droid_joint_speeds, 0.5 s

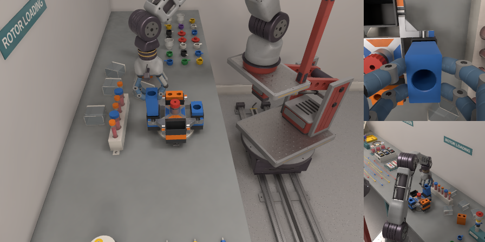R joints -9 33 92 0 55 34, 880 94 176, 0 0 -100, 91 -42 0, 35, tips 18 -26 146, 18 25 146, -18 25 146, -18 -26 146. Torso joints 376. Base. Camera 1157 858 785, -34 -65 -68, -89 46 0

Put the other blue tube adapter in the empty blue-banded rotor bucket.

[0.00, 0.13, 0.08, 0.00, -0.21, 0.00, 0.84, 0.000, 0.000, 0.000, 0.000, 0.000, 0.000, 0.000, 0.000, 0.000, 0.000, 0.000, 0.000, 0.000, 0.000, 0.000, 0.000]
